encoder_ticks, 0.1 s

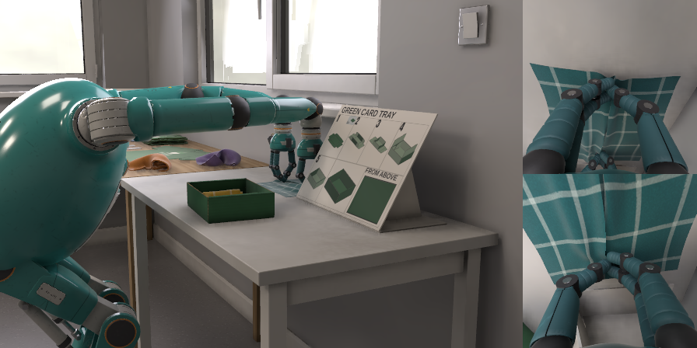R joints 126 24 -86 23 98 -89 27, 708 -87 17, 0 -4 -100, 100 -1 0, 0, tips 0 -7 145, 12 4 146, -12 2 147. L joints 129 34 -96 40 -71 83 39, 696 102 18, 0 0 -100, 99 13 0, 0, tips 0 4 146, 12 -2 146, -12 -4 147. Torso joints 273. Base. Camera -93 -1705 365, 36 92 -17, 93 -37 -1
3483,2319,1074,2310,3160,1035,2351,0,0,-7,145,12,4,146,-12,2,147,3511,2435,953,2507,1240,2992,2497,0,0,4,146,12,-2,146,-12,-4,147,273,0,0,2048

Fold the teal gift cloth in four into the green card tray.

3481,2310,1074,2291,3159,1034,2341,0,0,1,142,12,-1,144,-12,-4,144,3507,2431,952,2500,1240,2994,2493,0,0,-6,142,12,3,144,-12,5,143,273,0,0,2048
